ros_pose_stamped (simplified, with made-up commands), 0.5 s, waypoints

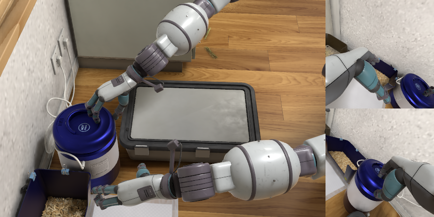R 839 -573 266, 29 -10 -95, 90 -32 30, 46, tips 20 24 153, 30 89 155, 6 92 155. L 992 -276 358, -11 -78 -62, -99 11 5, 119, tips 21 14 152, 30 -130 154, 6 -130 154. Camera 1369 351 1396, -45 -53 -72, -76 65 -1
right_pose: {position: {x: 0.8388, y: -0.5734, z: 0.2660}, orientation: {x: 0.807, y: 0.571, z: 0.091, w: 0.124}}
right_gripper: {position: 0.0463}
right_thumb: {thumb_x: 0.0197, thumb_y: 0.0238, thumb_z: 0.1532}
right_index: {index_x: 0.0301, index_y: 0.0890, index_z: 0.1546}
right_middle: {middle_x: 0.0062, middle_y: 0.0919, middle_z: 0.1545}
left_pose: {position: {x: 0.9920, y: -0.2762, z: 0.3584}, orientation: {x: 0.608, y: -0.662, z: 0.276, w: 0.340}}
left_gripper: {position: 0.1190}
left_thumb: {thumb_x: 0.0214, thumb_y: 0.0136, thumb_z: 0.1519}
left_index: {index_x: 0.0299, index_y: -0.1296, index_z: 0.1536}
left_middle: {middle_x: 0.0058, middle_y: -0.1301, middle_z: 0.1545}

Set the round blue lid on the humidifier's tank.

right_pose: {position: {x: 0.8390, y: -0.5740, z: 0.2534}, orientation: {x: 0.806, y: 0.570, z: 0.093, w: 0.127}}
right_gripper: {position: 0.0314}
right_thumb: {thumb_x: 0.0247, thumb_y: 0.0678, thumb_z: 0.1382}
right_index: {index_x: 0.0289, index_y: 0.0599, index_z: 0.1456}
right_middle: {middle_x: 0.0059, middle_y: 0.0762, middle_z: 0.1501}
left_pose: {position: {x: 0.9919, y: -0.2762, z: 0.3585}, orientation: {x: 0.608, y: -0.662, z: 0.276, w: 0.340}}
left_thumb: {thumb_x: 0.0214, thumb_y: 0.0135, thumb_z: 0.1519}
left_index: {index_x: 0.0299, index_y: -0.1295, index_z: 0.1536}
left_middle: {middle_x: 0.0058, middle_y: -0.1300, middle_z: 0.1545}
